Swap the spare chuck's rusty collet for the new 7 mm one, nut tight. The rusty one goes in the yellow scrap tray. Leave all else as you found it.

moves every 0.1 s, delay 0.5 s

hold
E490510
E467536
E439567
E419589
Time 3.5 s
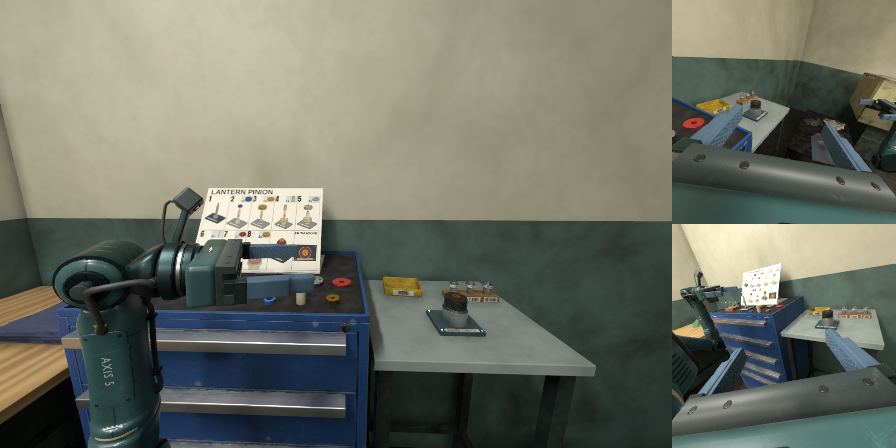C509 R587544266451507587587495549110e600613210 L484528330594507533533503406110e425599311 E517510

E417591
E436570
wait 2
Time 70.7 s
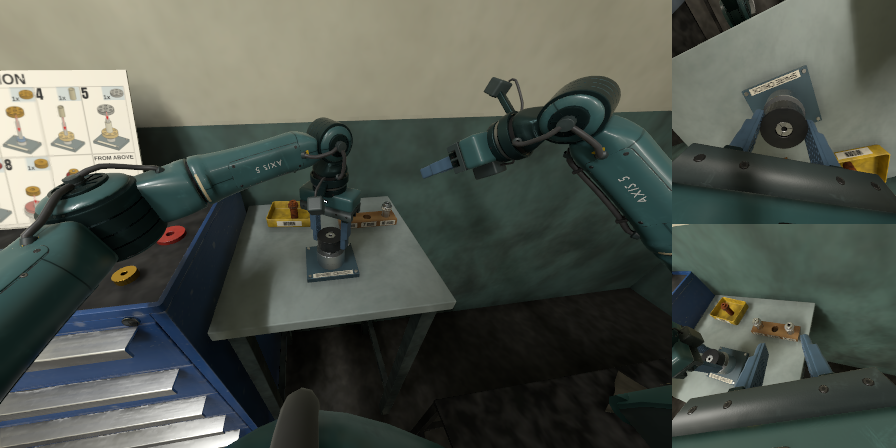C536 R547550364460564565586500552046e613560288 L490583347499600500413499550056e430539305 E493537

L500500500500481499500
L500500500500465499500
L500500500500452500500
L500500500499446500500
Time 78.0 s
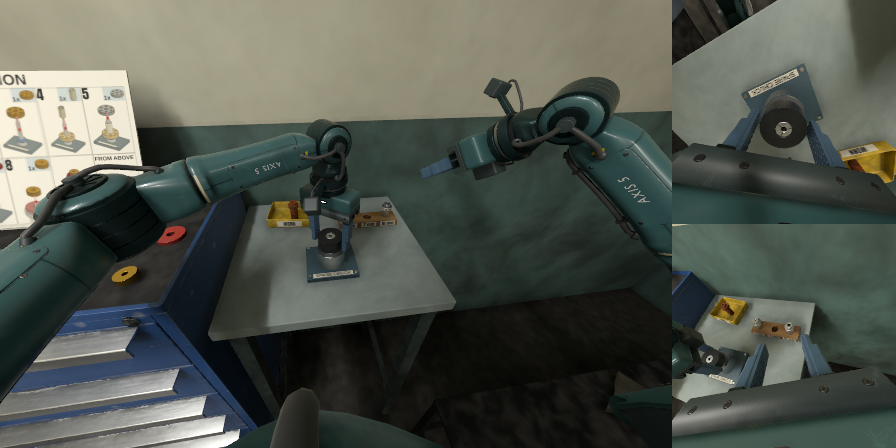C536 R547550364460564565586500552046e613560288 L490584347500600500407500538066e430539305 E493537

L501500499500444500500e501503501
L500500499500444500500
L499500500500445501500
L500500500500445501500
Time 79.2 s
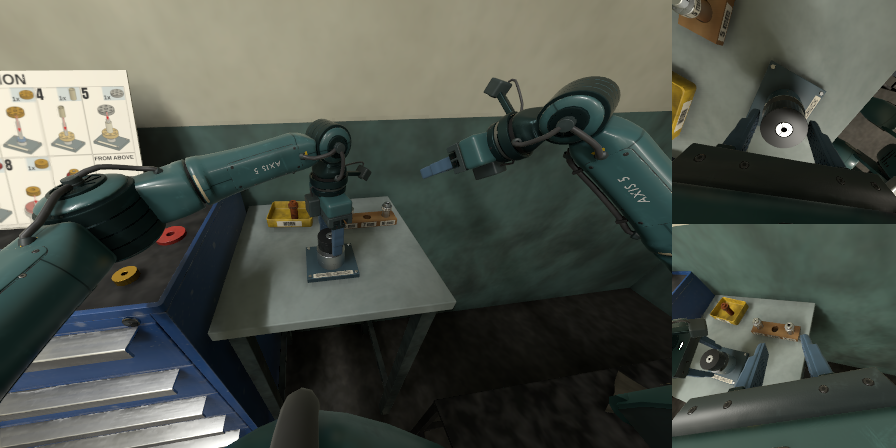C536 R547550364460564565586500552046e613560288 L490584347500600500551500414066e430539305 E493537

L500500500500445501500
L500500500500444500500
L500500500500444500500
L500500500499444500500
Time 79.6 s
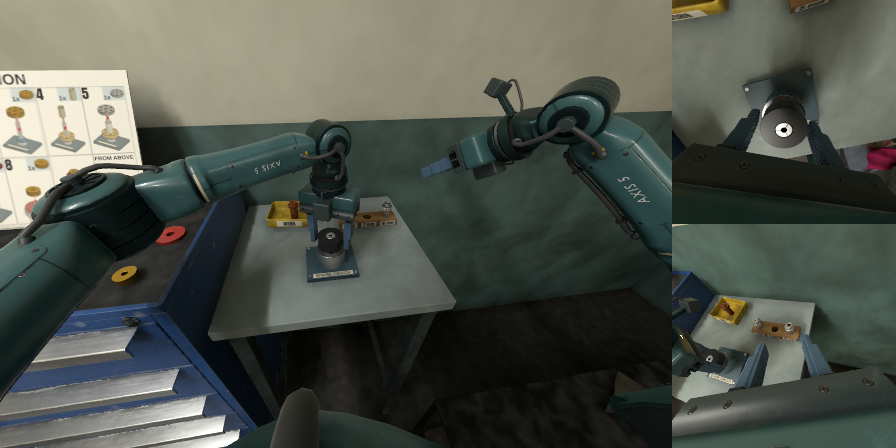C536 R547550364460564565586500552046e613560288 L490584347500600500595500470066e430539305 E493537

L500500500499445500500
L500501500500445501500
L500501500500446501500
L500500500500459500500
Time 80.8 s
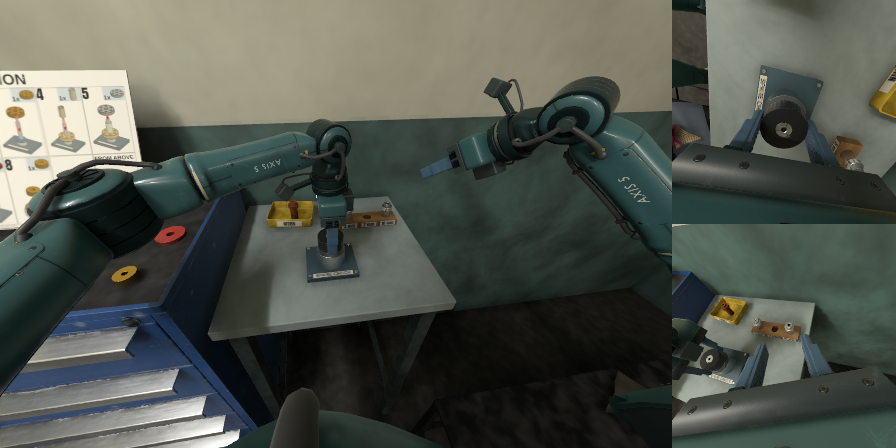C536 R547550365460564565586500552046e613560288 L490584347500600500485500599057e430537305 E493537

L500501500500555499500
L500500500501556499500
L500500500501557499500
L500500500500556499500
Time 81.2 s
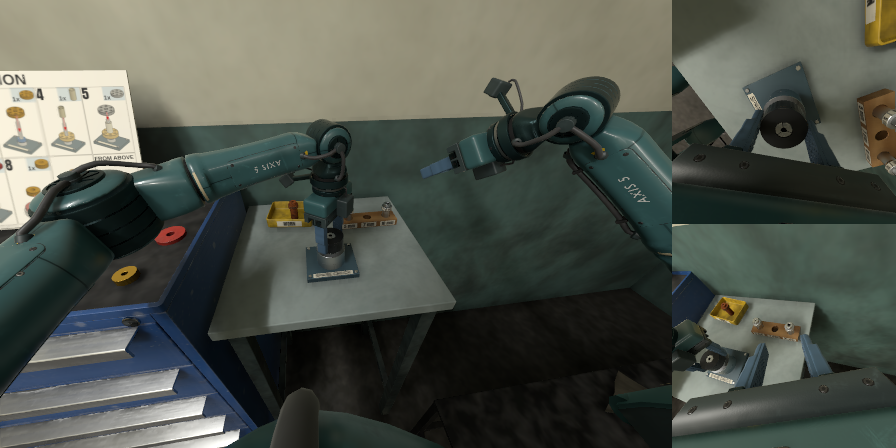C536 R547550364460564565586500552046e613560288 L490584347500600500554500584056e430538305 E493537

L500500500500556498500
L500500500500556498500
L500500500500556498500
L500500500499555498500
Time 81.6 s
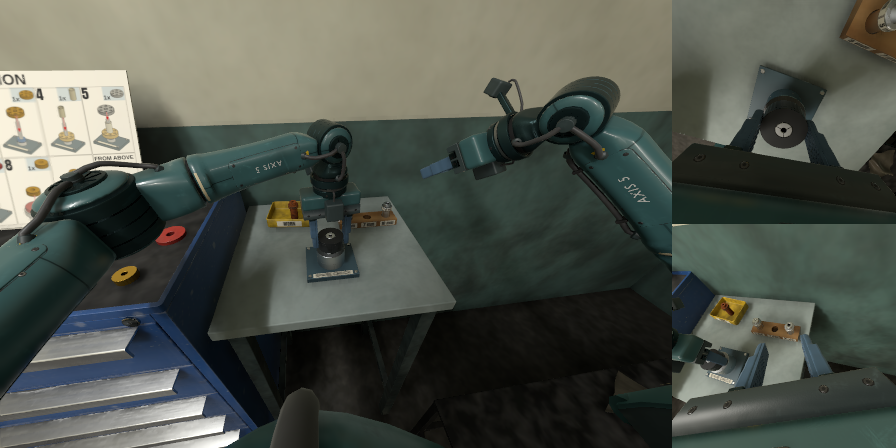C536 R547550364460564565586500552046e613560288 L490584347499600500598501517056e430538305 E493537

L500500500499555499500
L500500500499556499500
L500500500499556499500
L500500500499556499500
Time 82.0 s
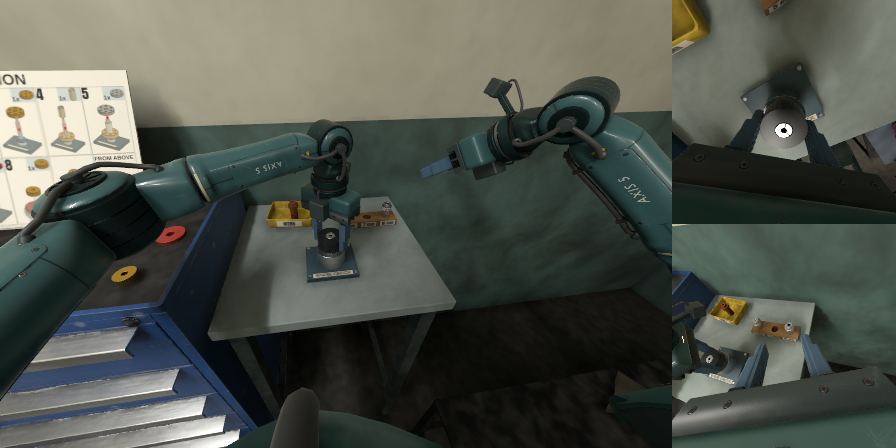C536 R547550364460564565586500552046e613560288 L490584347499600501579501438056e430538305 E493537

L500500500499555499500
L500500500499556499500
L500500500500556500500
L500500500500556500500
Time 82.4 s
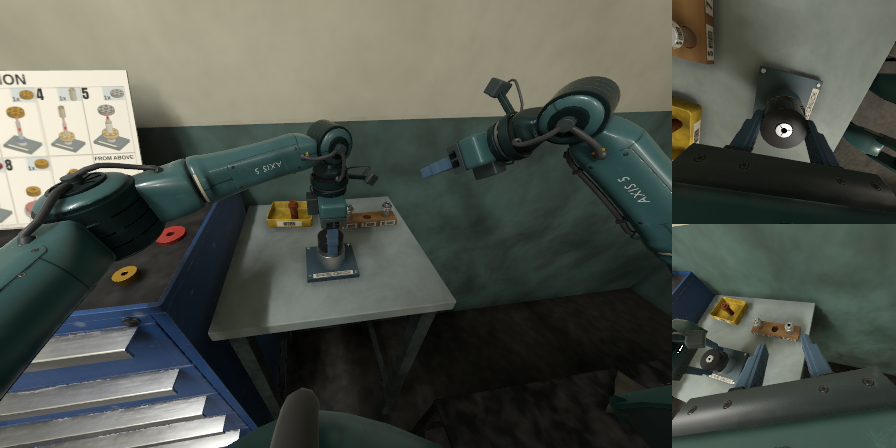C536 R547550365460564565586500552046e613560288 L490584347500600501507501400056e430538305 E493537

L500500500500556499500
L500500500500556499500
L500500500500556499500
L500499500500555499500
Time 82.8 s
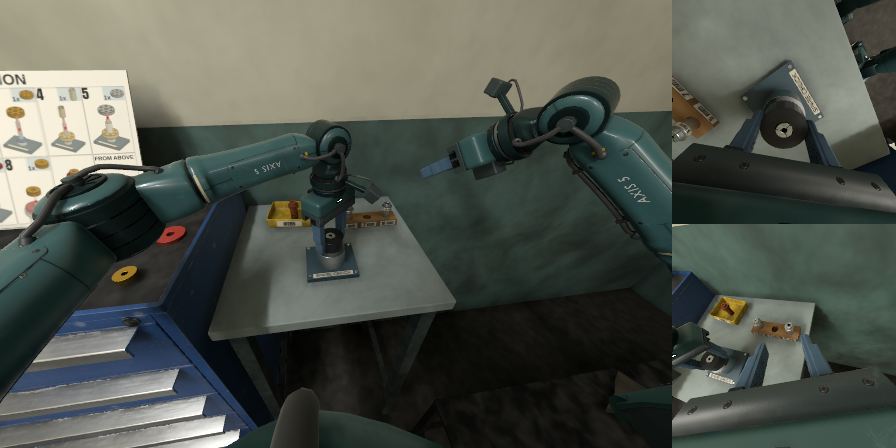C536 R547550365460564565586500552046e613560288 L490584347500600500431500427056e430539305 E493537

L500499500500553498500
L500500500500541498500
L500500500500526498500
L500500500500513499500
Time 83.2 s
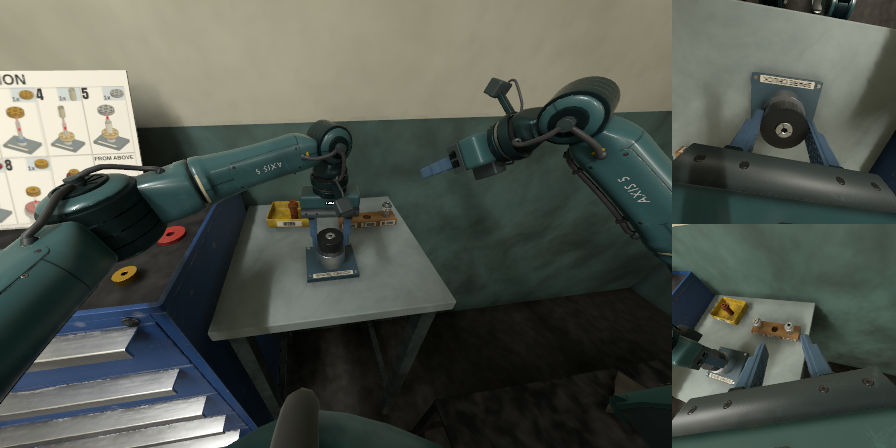C536 R547550364460564565586500552046e613560288 L490584347499600500400499502056e430539305 E493537

hold
hold
hold
hold
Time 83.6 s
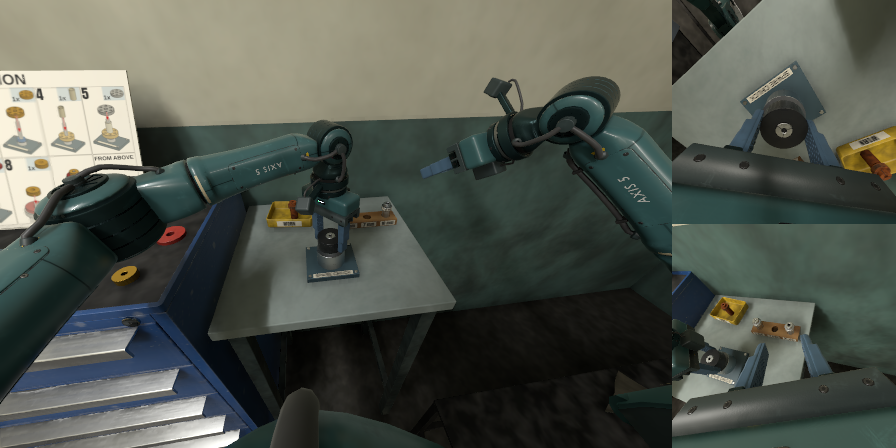C536 R547550364460564565586500552046e613560288 L490584347499600500423499564056e430539305 E493537

hold
hold
L500500499
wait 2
L500500499499492500510
L500500499499481500500
L500500500499466500500
L500500500500452500500
L500500500500446500500
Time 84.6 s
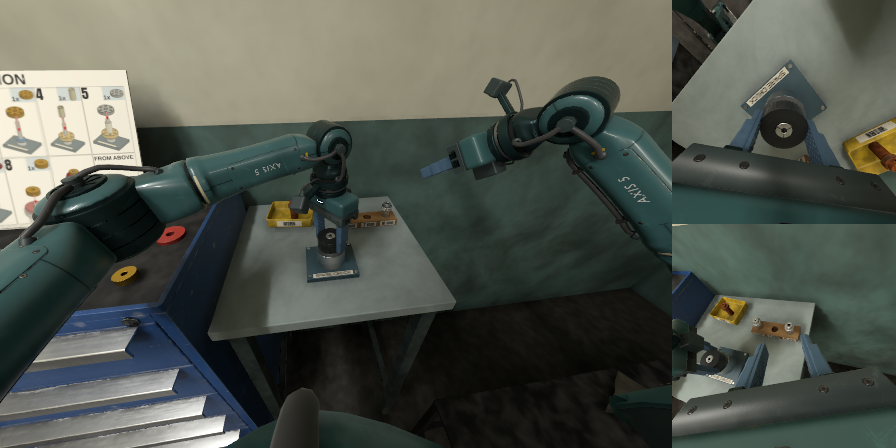C536 R547550364460564565586500552046e613560288 L490584347500600501428499570056e429539305 E493537

L500500500500444500500
L500500500500444500500
L500500500500444500500
L500500500499445500500e500503500
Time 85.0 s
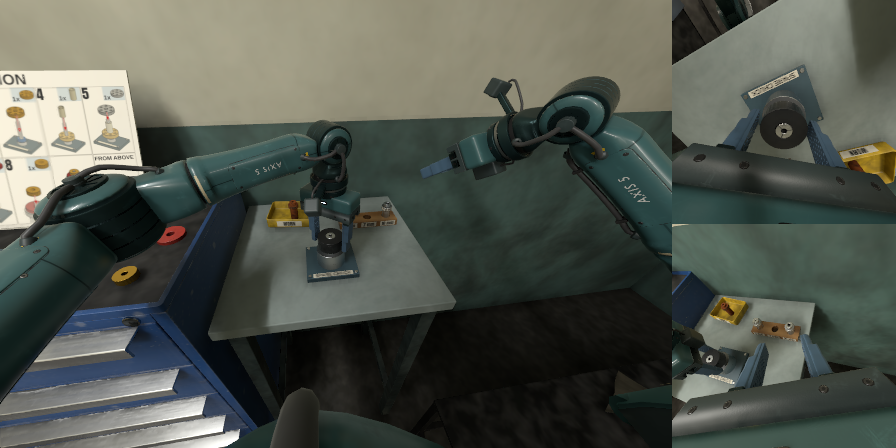C536 R547550364460564565586500552046e613560288 L490584347500600500408500538066e430539305 E493537

L500500500499444500500
L500500500500444501500
L500500500500444501500
L500500500500444500500
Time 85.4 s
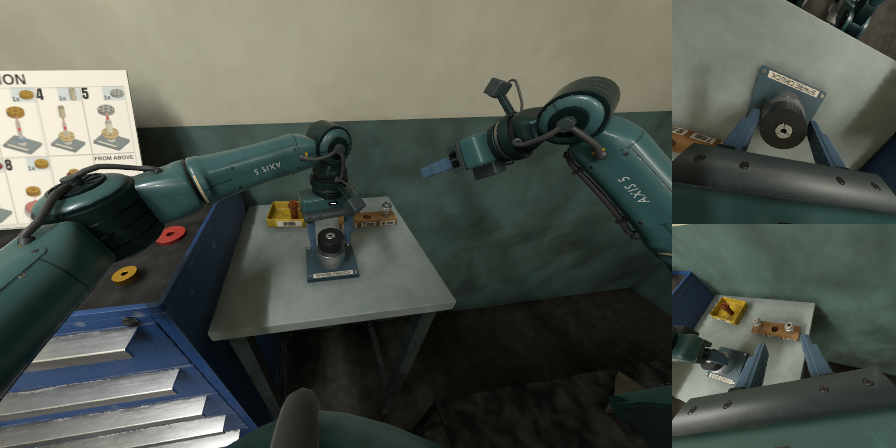C536 R547550364460564565586500552046e613560288 L490584347500600500409500457066e429539305 E493537

L500500500500444500500
L500500500499445501500
L500500500499444501500
L500500500500444500500
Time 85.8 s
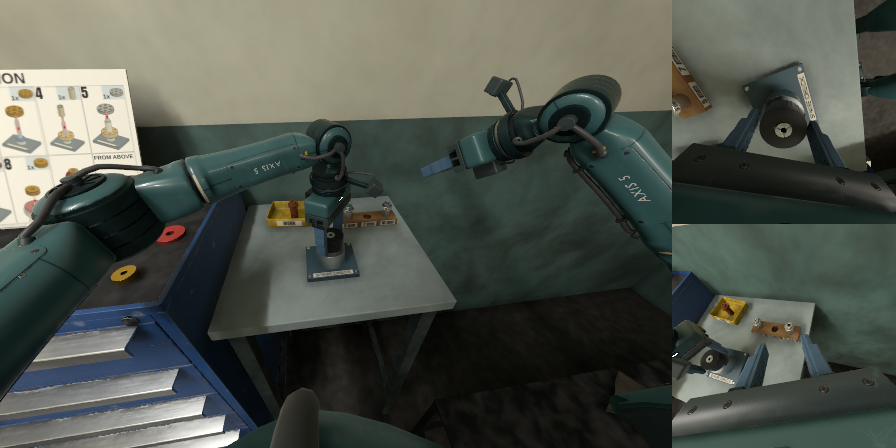C536 R547550364460564565586500552046e613559288 L490584347500600500471500404066e429539305 E493537

L500500500500445500500
L500500500500445501500
L500500500500444501500
L500500500500444500500
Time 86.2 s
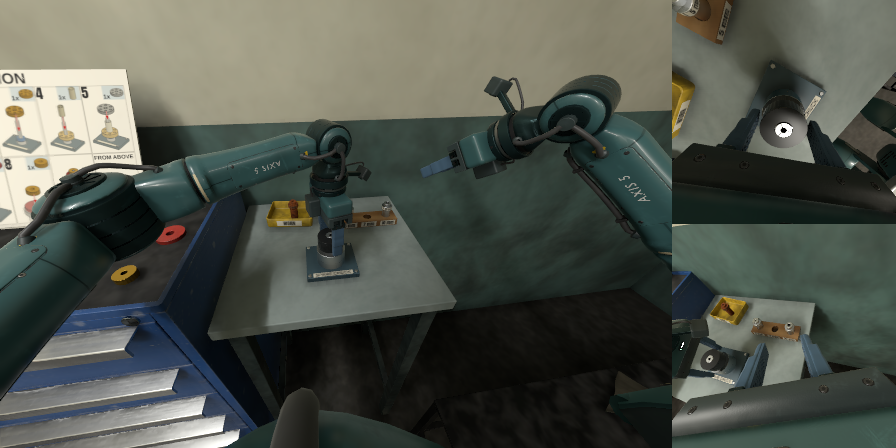C536 R547550364460564565586500552046e613559288 L490584347500600500551500414066e430538305 E493537

L500500500499444500500
L500500500499444501500e501504500
L500501500500444501500
L500501500500445500500
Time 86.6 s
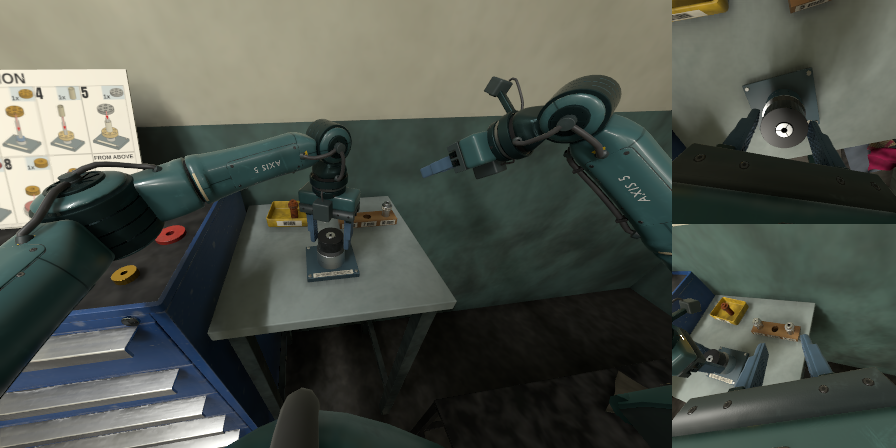C536 R547550364460564565586500552046e613559288 L490584347500600500598500480066e429538305 E493537

L500500500500444500500
L500500500499444501500
L500500500499446501500
L500500500500460500500
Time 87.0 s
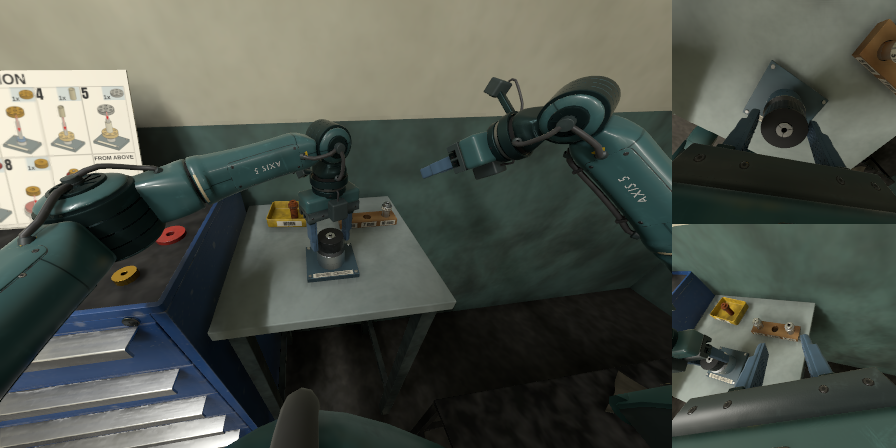C536 R547550364460564565586500552046e613560288 L490584347500600500581500559066e430539305 E493537

L500500500500476500460
L500500500500496500460
L500500500500514500460
L500500499500533500490
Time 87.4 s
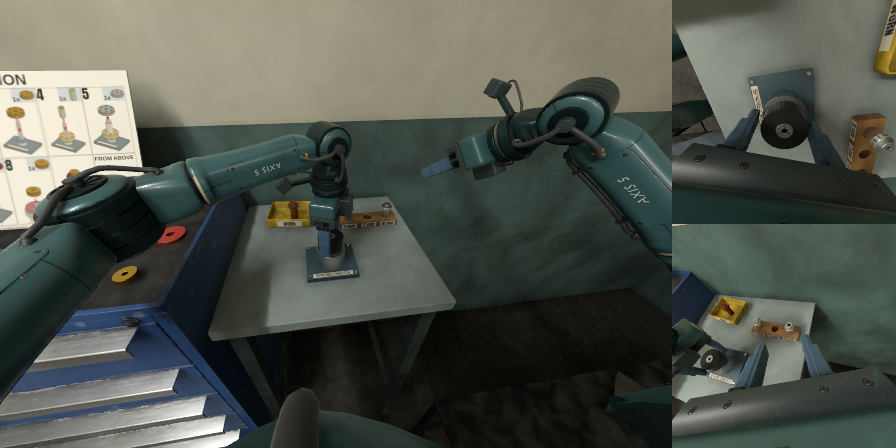C536 R547550364460564565586500552046e613560288 L490585347500600500511500599066e429539305 E493537

L500500499500548500490
L500500499500555499490
L500500499500557499500
L500500499500556499500
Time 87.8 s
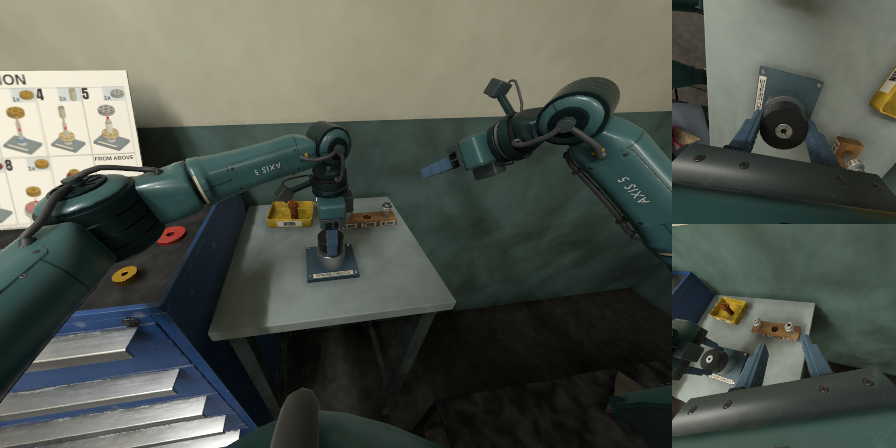C536 R547550364460564565586500552046e613560288 L490585347500600500486500599057e429539305 E493537

L500500499500556499500
L500500499500557499500
L500500499500557499500
L500500499500556498500
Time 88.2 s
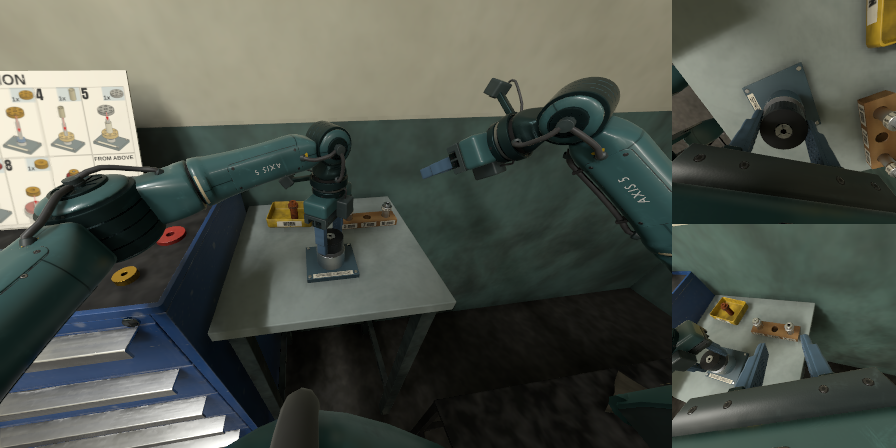C536 R547550364460564565586500552046e613560288 L490585347500600500553500585057e429539305 E493537

L500500499500556498500
L500499499500556498500
L500499499500556498500
L500499499500557498500
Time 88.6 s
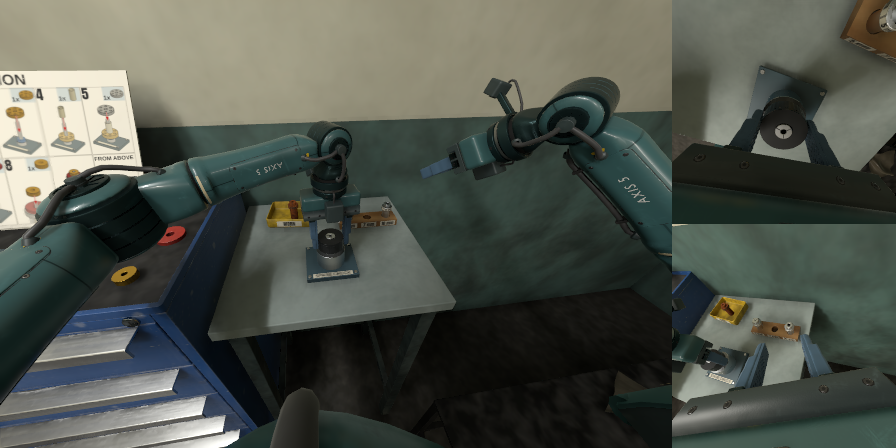C536 R547550364460564565586500552046e613560288 L490585347499600500596501528057e430539305 E493537

L499499499499557498500
L499499499499557499500
L499499499499556499500
L499499499499556499500
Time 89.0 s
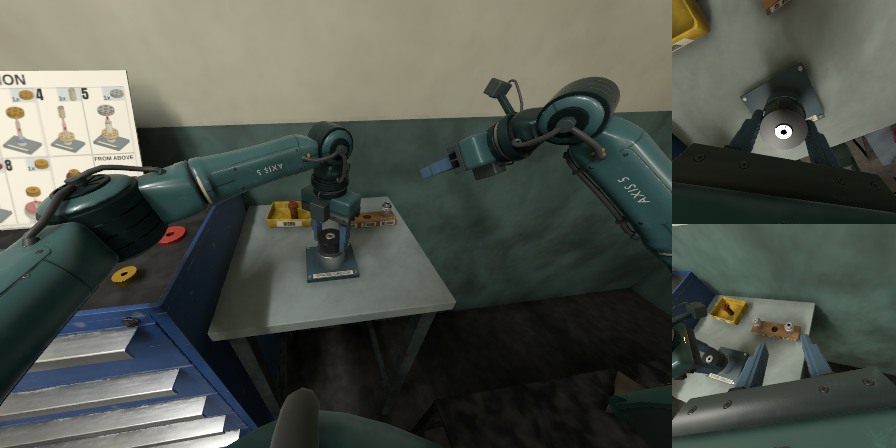C536 R547550364460564565586500552046e613560288 L490585347499600500580501439057e430539305 E493537

L499499499499556499500
L499499499499556499500
L499499500499556499500
L499499500500557500500
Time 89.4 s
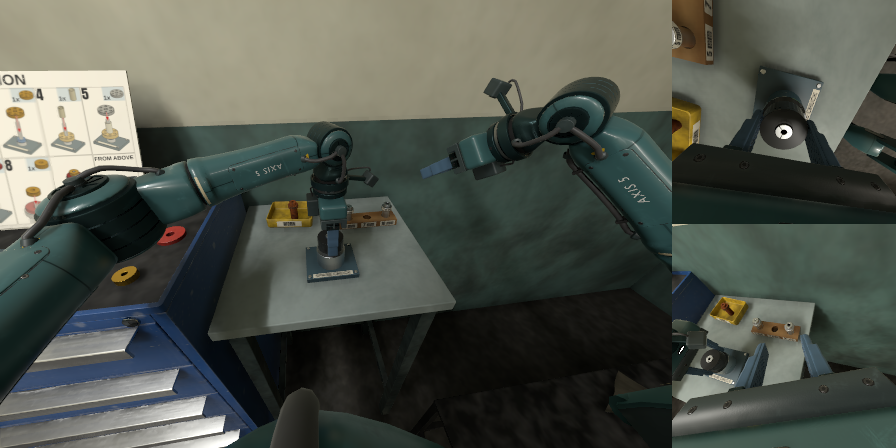C536 R547550364460564565586500552046e613560288 L490585347499600501508501400057e430539305 E493537

L499499500500557500500
L499499500500555499500
L500499500500555499500
L500499500500556499500
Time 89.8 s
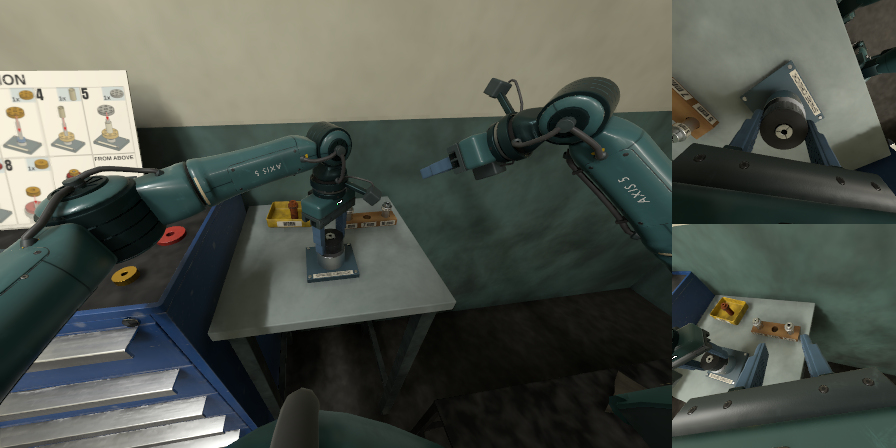C536 R547550364460564565586500552046e613560288 L490585347500600500432500427057e429539305 E493537

L500499500500553499500
L500499500500541499500
L500499500500526499500
L500499500500513499500
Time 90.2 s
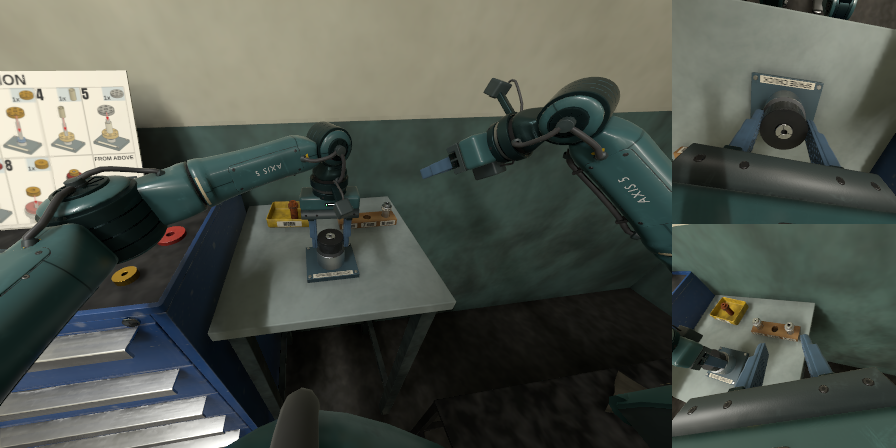C536 R547550364460564565586500552046e613560288 L490585347499600500400499502057e430539305 E493537

hold
hold
hold
hold
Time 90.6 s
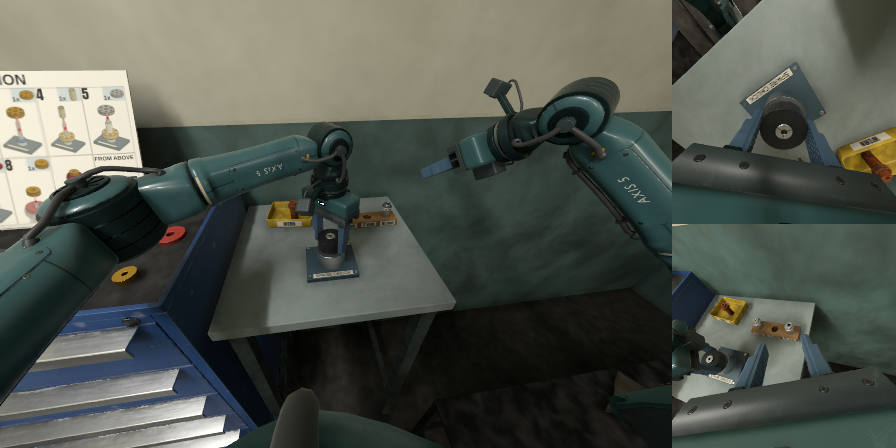C536 R547550364460564565586500552046e613560288 L490585347499600500424499564057e430539305 E493537

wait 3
L500498500500491499510
L500498500500481499500
L500498500500467499500
L500501499500455500500
L500501500499449500500
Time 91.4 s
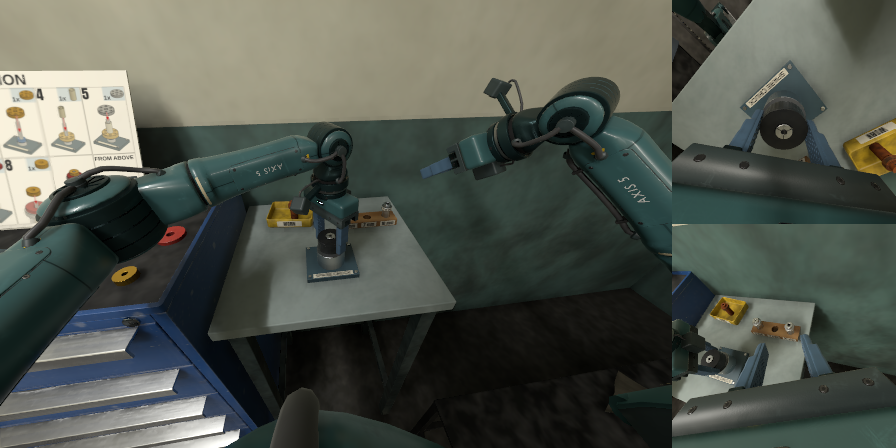C536 R547550364460564565586500552046e613560288 L490585347499600500428499570057e430539305 E493537

L500500500499448500500
L501500500500448500500
L501500500500448501500
L500500500500447501500
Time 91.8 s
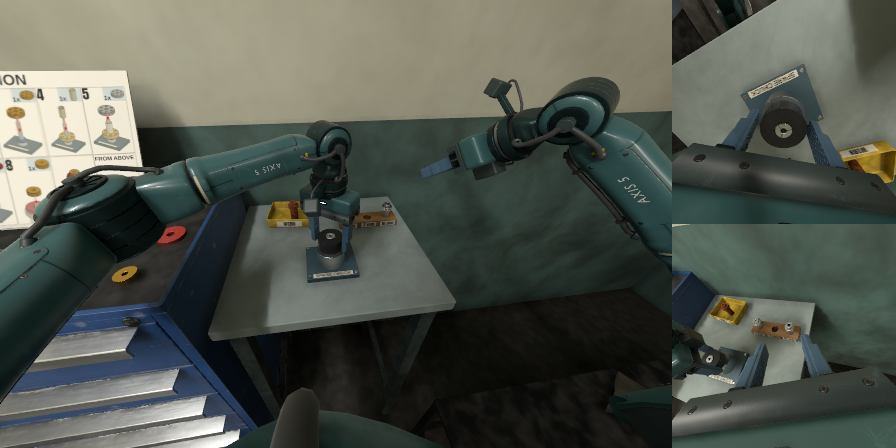C536 R547550365460564565586500552046e613560288 L490584347500600500408500539067e430539305 E493537

L500500500500447500500
L500500500500448500500
L500500500500447500500
L500500500500447500500
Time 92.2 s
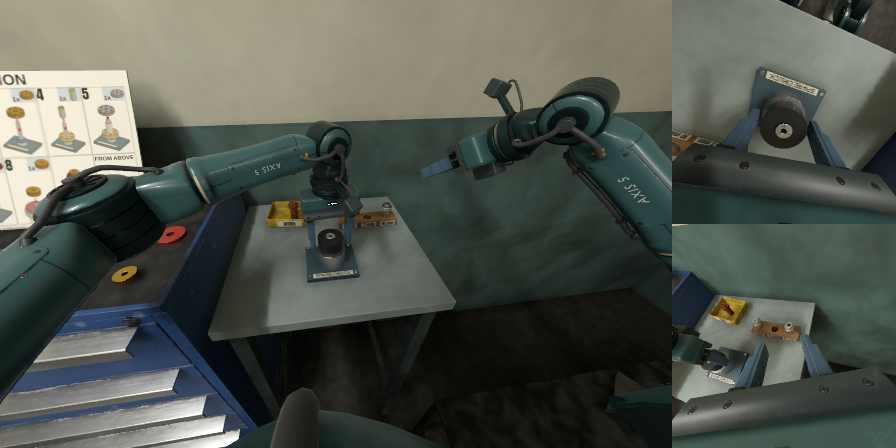C536 R547550364460564565586500552046e613560288 L490584347500600500404500473067e430539305 E493537

L499500500499448500500e499502500
L500500500499448501500
L500500500500448501500
L500500500500447501500
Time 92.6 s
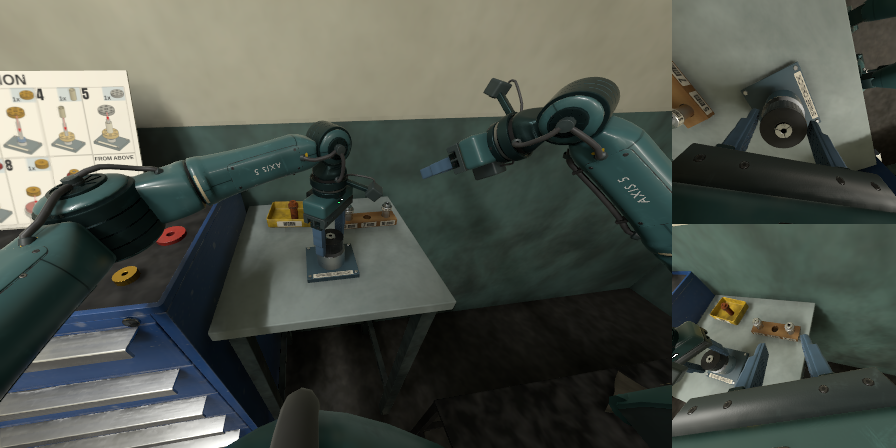C536 R547550364460564565586500552046e613560288 L490584347500600500461500408067e429539305 E493537

L500500500500447500500
L500500500500447500500
L500500500500450501500
L500500500499462501500
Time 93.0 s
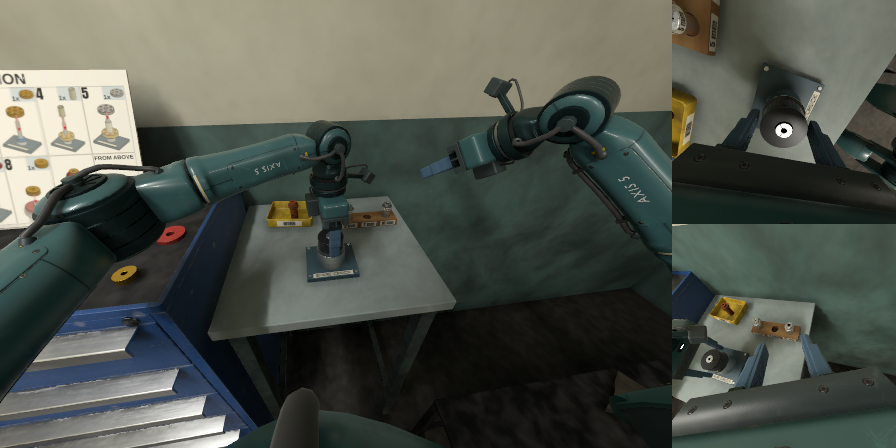C536 R547550364460564565586500552046e613560288 L490584347500600500528500404067e430539305 E493537

L500500500500475500500
L500500500500488500500
L500500500500496500500
hold
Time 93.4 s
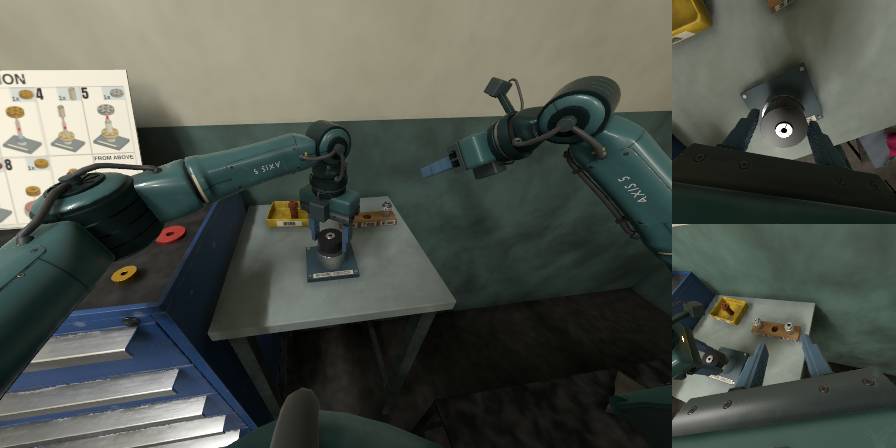C536 R547550365460564565586500552046e613560288 L490584347500600500592500461067e429538305 E493537

hold
hold
hold
L500501500
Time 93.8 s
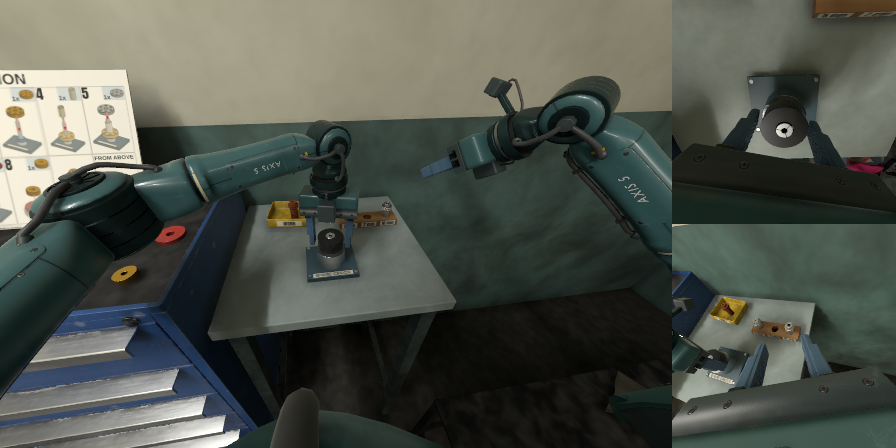C536 R547550364460564565586500552046e613560288 L490584347500600500600500492067e429538305 E493537

hold
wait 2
L500500500500508500460
L500501500500519500460
L500501500500534500460
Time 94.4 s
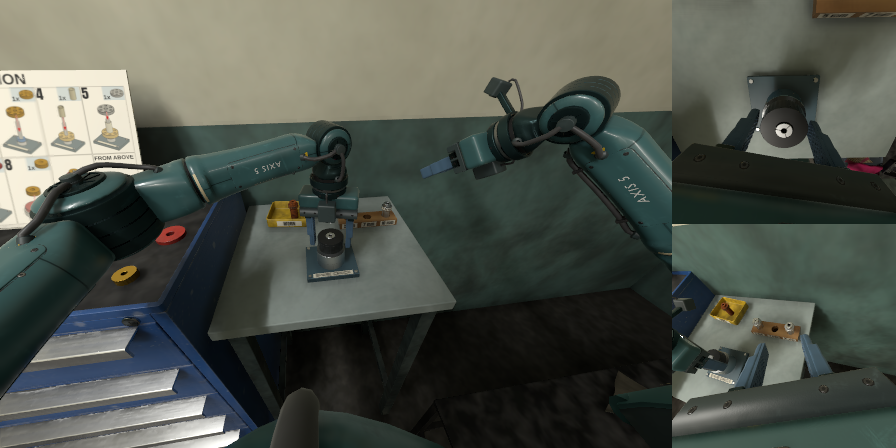C536 R547550364460564565586500552046e613560288 L490584347500600500600500493067e429538305 E493537

L500500500500546499460
L500500500500552499490
L500500500500553499490
L500500500500554499490
L500500499500554499500
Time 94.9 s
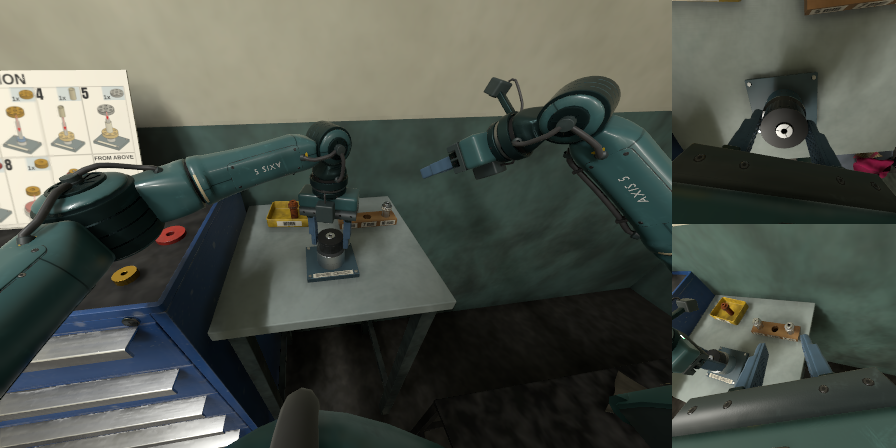C536 R547550364460564565586500552046e613560288 L490585347500600500598500479057e430538305 E493537

L500500499500553499500
L500500499500553499500
L500500499500553499500
L500500499500554499500
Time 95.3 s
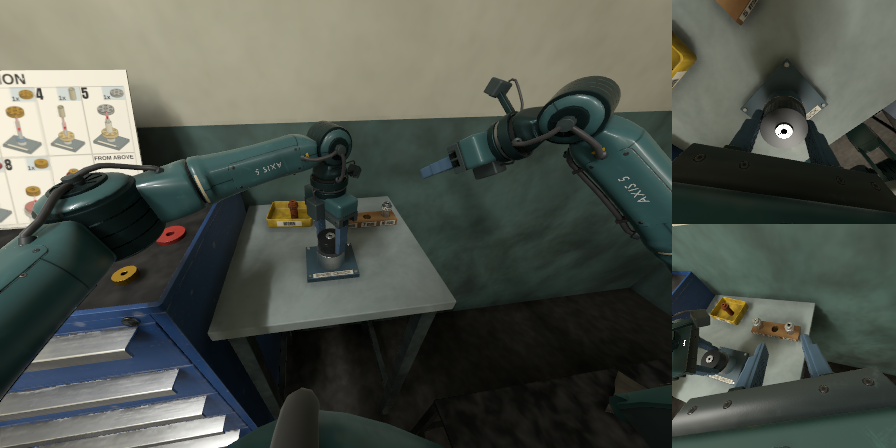C536 R547550364460564565586500552046e613560288 L490585347499600500559500419057e430538305 E493537

L500500499500554499500
L500500499500551499500
L500500499500539499500
L500500499500525499500
